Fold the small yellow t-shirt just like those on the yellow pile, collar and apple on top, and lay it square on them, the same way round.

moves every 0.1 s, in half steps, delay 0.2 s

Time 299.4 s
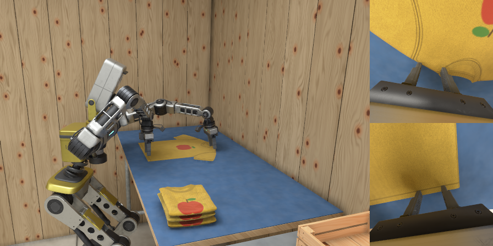C515 R449649649500600500532500405048e438558588 L544649680519598507468499595048e464591697

R499514498e506508499 L500514500
R500512500e504506500 L498510501
R500508500e506506499 L500508500
R500506500500500500497e508508498 L500506500501500497497
R500504500e505506497 L500504500501500497496
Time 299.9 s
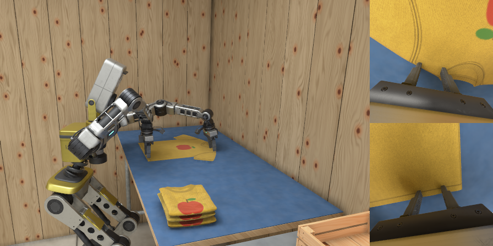C515 R449652649500600500532500405048e440560587 L544652680519598507469499595048e464592697

Re503502498 L500502500500500500500
hold
hold
hold
hold
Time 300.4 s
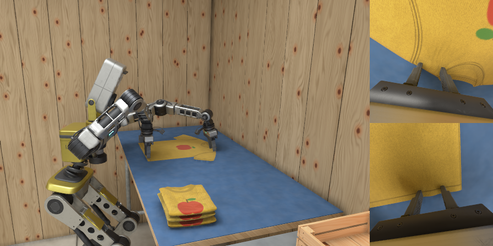C515 R449652649500600500532500405045e441561587 L544652680520598507468500595044e464592698

L500502500500500500503
R500504500500500500493 L500504500500500500495
hold
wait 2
R500504500500500500497 L500504500500500500496
hold
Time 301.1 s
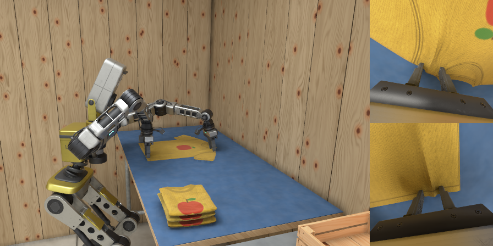C515 R449652649500600500532500405038e441561587 L544652680520598507468500595039e464592698

hold
hold
R500504500500500500496 L501504502501500502496
hold
L500504500500500500500
hold
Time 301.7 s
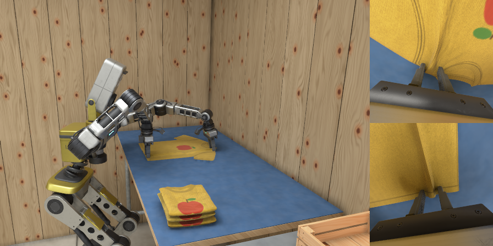C515 R449652649500600500532500405032e441561587 L544652680519598507468499595031e464592698

R500504500500500500495 L500504500500500500496
hold
hold
hold
R500504500500500500496 L501504502500500500496
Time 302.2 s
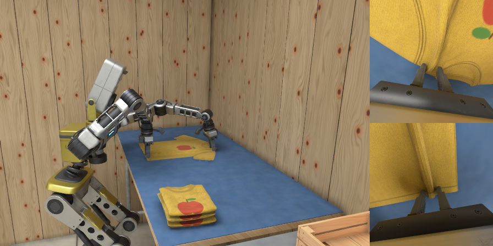C515 R449652649500600500531500405027e441561587 L544652680520598507468499595028e464592698

hold
hold
hold
R500504500500500500496 L501504502500500500495
hold
hold
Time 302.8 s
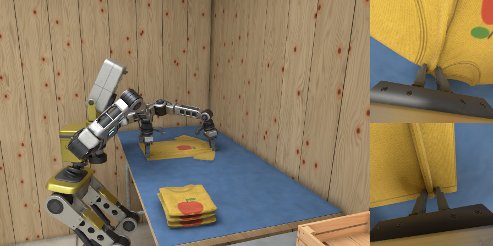C515 R449652649500600500531500405023e441561587 L544652680520598507468499595024e464592698

hold
R500504500498500501496 L500504500500500500496
hold
hold
hold
R500504500500500500495 L501504502500500500496
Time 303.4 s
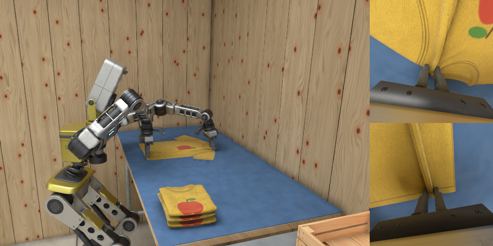C515 R449652649500600500531500405016e441561587 L544652680520598507468500595015e464592698

hold
hold
hold
R500504500500498500494 L500504500501500502494
R500504500500498500494 L500504500501500502494
R500504500500500500500
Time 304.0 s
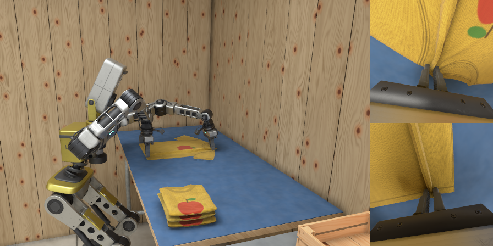C515 R449652649500600500531500405004e441561587 L544652680520598507468499595004e464592698

hold
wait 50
R499498498 L499500503
R499492498500498500500 L499494503498498501500
R499484498 L498484505
R499476498500498500500 L498474508499498498500
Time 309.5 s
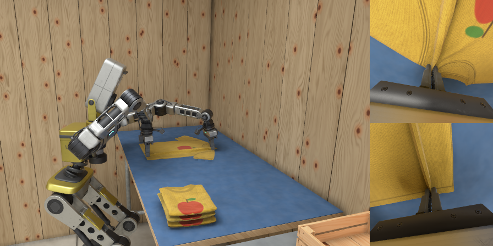C515 R449651649500600500532500405004e441561587 L543651680519598507468499595004e464591698

R499468498500496500500 L496466509500496500500
R500464500500496500500 L496464509500496500500
R500464500500496500500 L496462509500496500500
R499464498 L495464512
R499468498500498500500 L496466509500498500500
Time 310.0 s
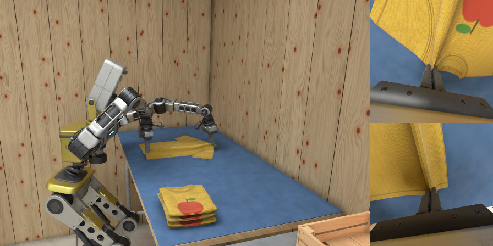C515 R449643648500600500535500406004e439558584 L542643682519598507465500594004e463588699

R499472498500496500500 L497472506500496500500
R499480498 L498480505
R500486500 L498486505
R500492500
hold
